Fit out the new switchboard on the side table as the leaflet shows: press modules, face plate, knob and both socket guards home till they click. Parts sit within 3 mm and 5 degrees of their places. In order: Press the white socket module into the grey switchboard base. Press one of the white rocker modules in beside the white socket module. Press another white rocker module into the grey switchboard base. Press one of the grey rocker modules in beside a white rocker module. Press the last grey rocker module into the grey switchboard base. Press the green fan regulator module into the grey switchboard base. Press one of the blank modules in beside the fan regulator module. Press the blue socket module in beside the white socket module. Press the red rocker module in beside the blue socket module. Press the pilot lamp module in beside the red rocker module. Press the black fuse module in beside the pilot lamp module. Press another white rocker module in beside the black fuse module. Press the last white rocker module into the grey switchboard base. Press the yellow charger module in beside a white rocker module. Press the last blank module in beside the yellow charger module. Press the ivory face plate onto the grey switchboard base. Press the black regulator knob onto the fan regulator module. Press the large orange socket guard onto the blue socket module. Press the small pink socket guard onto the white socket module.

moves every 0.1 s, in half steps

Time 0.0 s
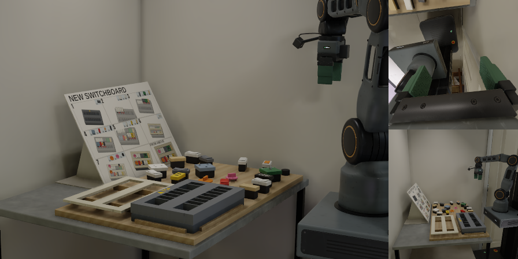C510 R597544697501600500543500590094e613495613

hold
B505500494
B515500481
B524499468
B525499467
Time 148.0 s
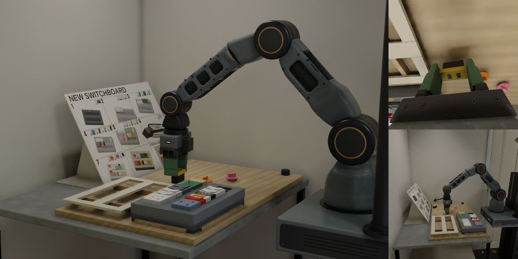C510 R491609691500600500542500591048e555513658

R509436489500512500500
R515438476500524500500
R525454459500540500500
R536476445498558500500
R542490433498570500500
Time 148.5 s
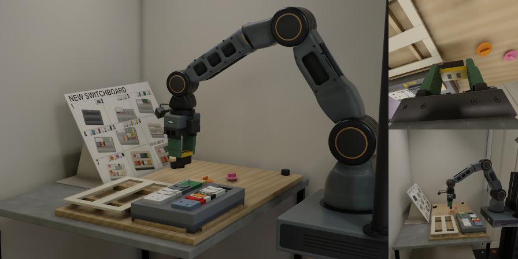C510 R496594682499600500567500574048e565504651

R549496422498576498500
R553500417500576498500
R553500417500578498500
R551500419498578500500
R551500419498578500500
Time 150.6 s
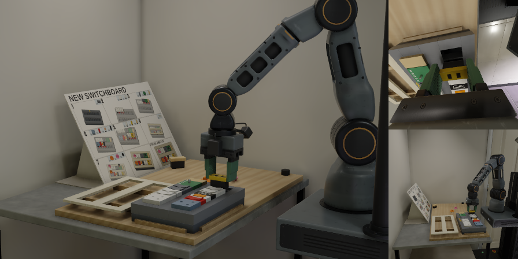C510 R521601642500600500587500450048e585495636

R500518500
R500518500
R500518500
R500518500
R500514500
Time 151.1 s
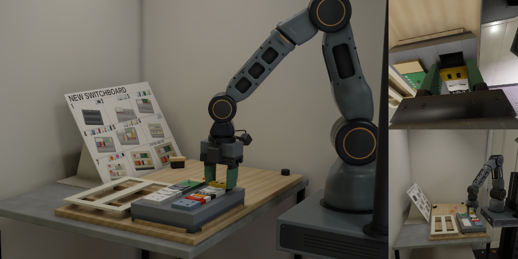C510 R521605642500600500587500450048e581496637

R500512500
R500514500
R500516500
R500518500
R500518500
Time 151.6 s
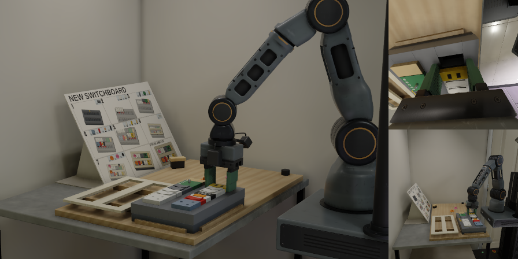C510 R521607642500600500587500450048e580496637

R500516500
R500518500
R500522500
R500526500
hold
R500524500
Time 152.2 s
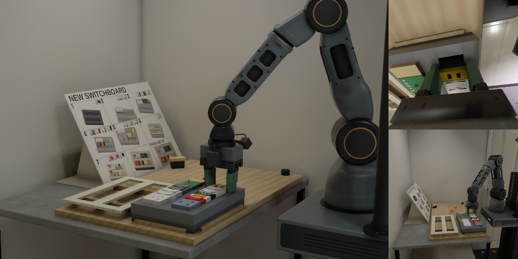C510 R521607642500600500587500450048e579496637

R500514500
R500502500
R500498500
R500496500
hold
hold
R500500500
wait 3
R500500500500500500515
hold
hold
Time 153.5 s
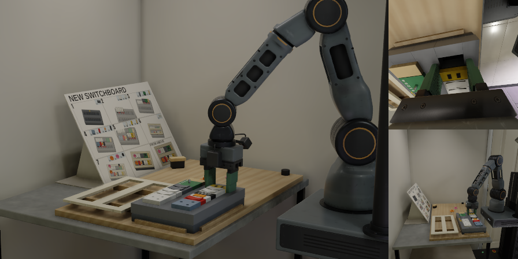C510 R521607642500600500587500450048e580496637

hold
hold
hold
hold
hold
R500496500
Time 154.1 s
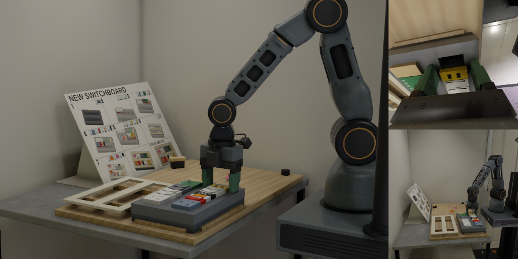C510 R521607642500600500587500450063e580496637

R500486500
R500476504
R497466510500498500500
R493466523500494500500
R485478546500488500500
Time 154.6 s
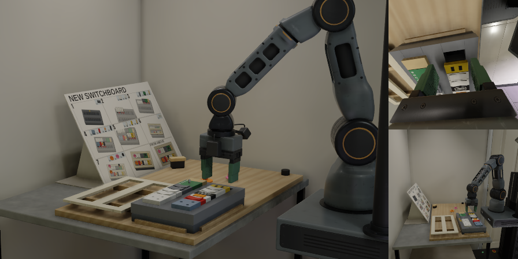C510 R520600645500600500588500452063e584495637

R478490571500482500500
R471496594500478500500
R467498611500474500500
R464500619502472500500
R464500621502472500500
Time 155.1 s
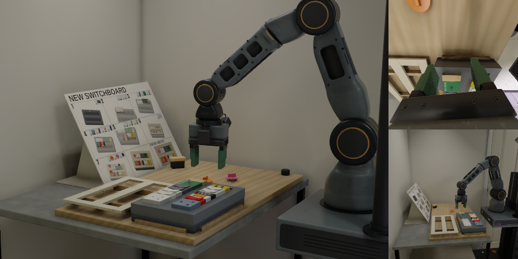C510 R512599671500600499596500472063e576498645

R464500621502472500500
R464500623502472500500
R464502623502472500500
R464502621502472502500
R462500621502472502500
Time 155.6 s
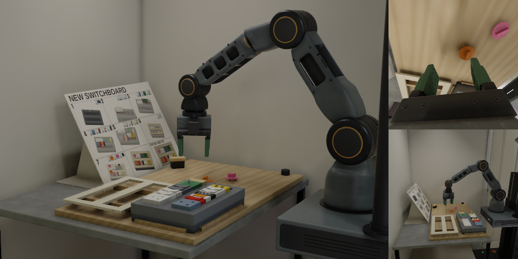C510 R503599705500600500600500498063e564508661

R462500621502472500500
R462500621500472500500
R465502617500474500500
R468506606502474502500
R474512586502478502500
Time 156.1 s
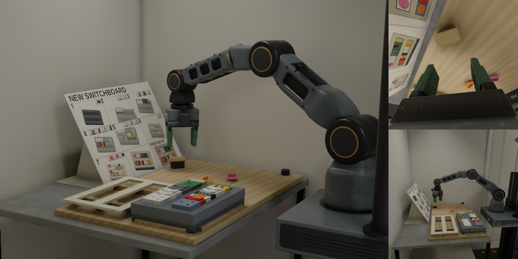C510 R494599737500600499597500524063e553529680

R479522561502484500500
R486530538502490500500
R494526517
R498514504
hold
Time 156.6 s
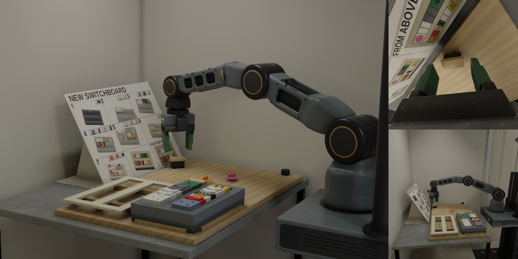C510 R491605746500600500595500532063e550542686

R498502498
hold
hold
R500508500
R500518500
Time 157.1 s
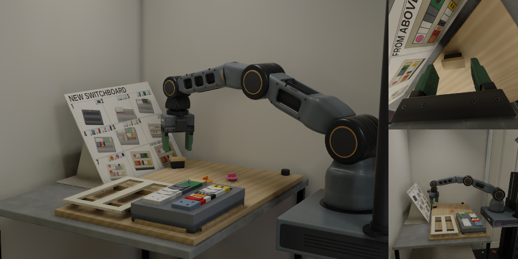C510 R491606746500600500595500532063e550542686

R500526500
R500528502
R500524502
R500518500
R500510498
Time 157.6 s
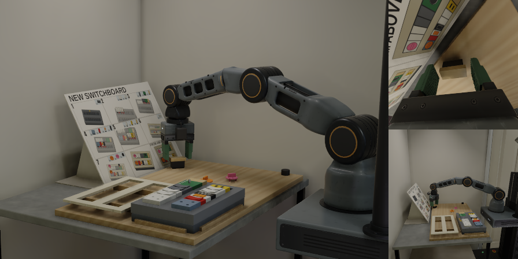C510 R491612746500600500595500532063e549545687

hold
hold
hold
R500500500500500500460
R500500500500500500460
R500500500500500500460
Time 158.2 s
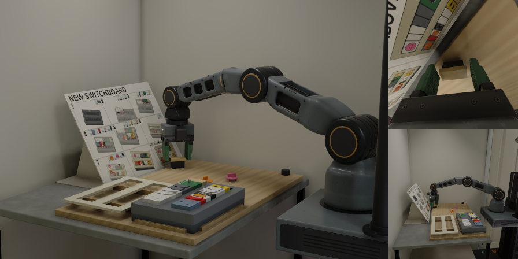C510 R491613746500600500595500532056e549545687

R500500500500500500460
R500500500500500500460
R500500500500500500490
R500494500500500500490
R500484500500500500490
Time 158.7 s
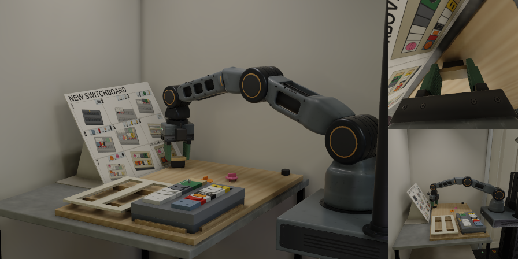C510 R491612746500600500595500532048e549545687

R500464500
R502442498500502500500
R505434487500504500500
R511436471500508500500
R520452445500514500500
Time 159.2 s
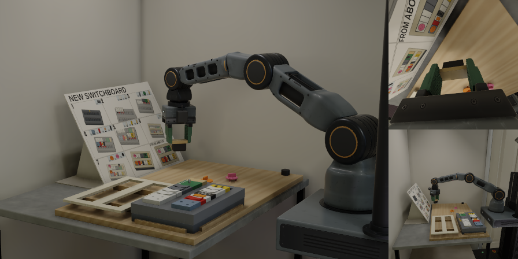C510 R492596741500600501596500527048e551535683

R529472420498520500500
R535486401498526500500
R539494389500528498500
R542500382500528498500
R542500382498528498500
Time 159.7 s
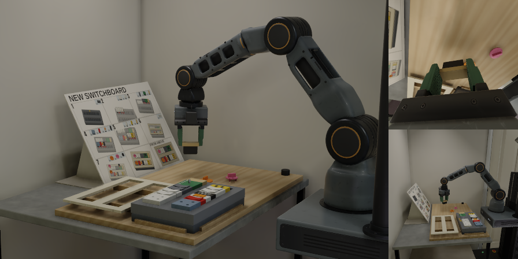C510 R502594712500600501600500503048e562511666

R542500380498528500500
R542500380498528500500
R542500380498528498500
R542500380498530498500
R542502380498530500500
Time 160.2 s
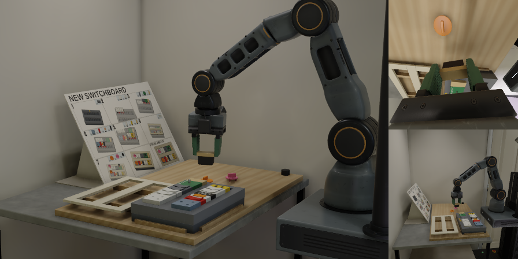C510 R514594679500600501597500475048e576498648

R542502380498528500500
R539500387498528498500
R536500395498526498500
R530504414498522498500
R521510439498516500500
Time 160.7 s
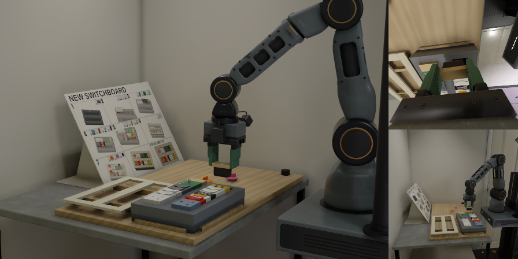C510 R523595651500600501588500453048e590494638

R510512463498510500500
R504510481
R501508494500502498500
hold
hold
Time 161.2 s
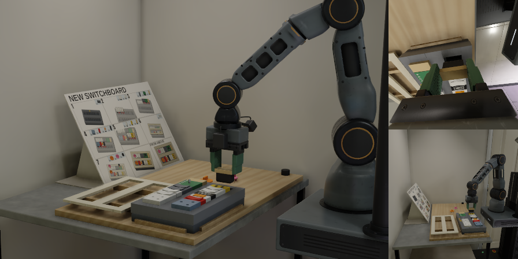C510 R524597648501600500587500450048e590494637

hold
R498506500
R496512500500502502500
R498514500
R500514500500500500500
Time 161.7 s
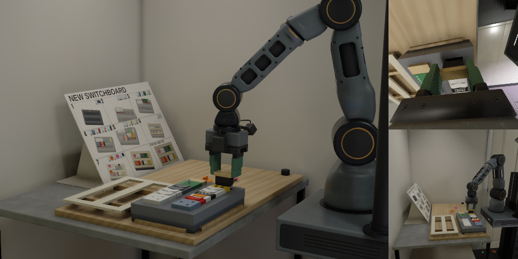C510 R524599648500600500586500450048e588494637

R500516500
R500516500
R500518500
R500518500
R500518500
